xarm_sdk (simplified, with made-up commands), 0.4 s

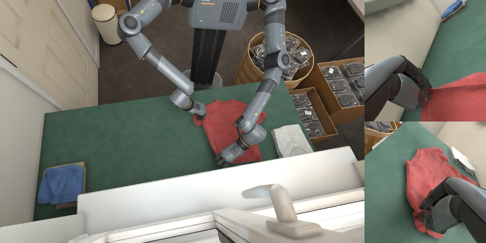R 512 -50 23, -1 -1 -100, -1 100 -1, 0, tips 17 44 121, 24 56 124, 6 54 124, -13 51 121. L 763 72 51, 20 -20 -96, -67 69 -28, 0, tips 18 -44 121, 25 -58 124, 6 -56 124, -13 -52 121. Base. Camera 952 -111 974, -38 -2 -93, -8 100 1
right.set_servo_cartesian([511.7, -49.8, 22.9, -179.4, -0.4, -179.4])
right.set_gripper_position(0)
right.move_thumb(16.6, 44.2, 120.7)
right.move_index(24.3, 56.1, 124.0)
right.move_middle(5.6, 54.5, 123.6)
right.move_ring(-12.9, 51.2, 121.5)
left.set_servo_cartesian([762.6, 72.2, 50.7, -163.8, 0.3, -136.0])
left.set_gripper_position(0)
left.move_thumb(17.6, -44.5, 120.8)
left.move_index(24.5, -58.5, 124.4)
left.move_middle(5.6, -55.9, 123.7)
left.move_ring(-13.0, -51.9, 120.8)
base.move(0.0, 0.0, 0.0)

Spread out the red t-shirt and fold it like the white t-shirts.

right.set_servo_cartesian([511.9, -53.4, 23.5, -179.4, -0.4, -178.9])
right.set_gripper_position(349)
right.move_thumb(16.4, 16.2, 123.4)
right.move_index(26.4, 76.3, 124.8)
right.move_middle(5.6, 76.0, 124.5)
right.move_ring(-15.0, 72.3, 121.4)
left.set_servo_cartesian([762.7, 72.2, 50.8, -163.8, 0.3, -136.0])
left.move_thumb(22.0, -70.5, 106.5)
left.move_index(22.6, -37.8, 115.1)
left.move_middle(5.6, -47.0, 119.5)
left.move_ring(-13.1, -51.8, 120.8)
